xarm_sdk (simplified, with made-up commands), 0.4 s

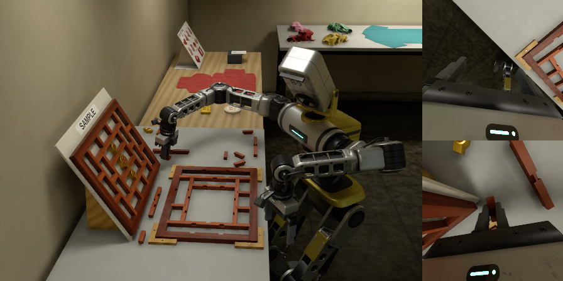R 511 -415 51, 10 -14 -99, -82 -58 0, 15. L 412 351 179, 0 0 -100, 0 -100 0, 110. Base. Camera 1000 1195 1028, -36 -80 -48, -91 42 -2
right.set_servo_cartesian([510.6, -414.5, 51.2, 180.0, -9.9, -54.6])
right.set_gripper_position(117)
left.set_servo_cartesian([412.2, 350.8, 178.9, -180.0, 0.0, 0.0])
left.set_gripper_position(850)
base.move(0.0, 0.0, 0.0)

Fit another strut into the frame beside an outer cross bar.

right.set_servo_cartesian([515.6, -339.7, 57.6, 180.0, -10.0, -46.8])
right.set_gripper_position(0)
left.set_servo_cartesian([412.4, 350.8, 178.7, -180.0, 0.0, 0.0])
base.move(-0.2, 0.0, 0.0)
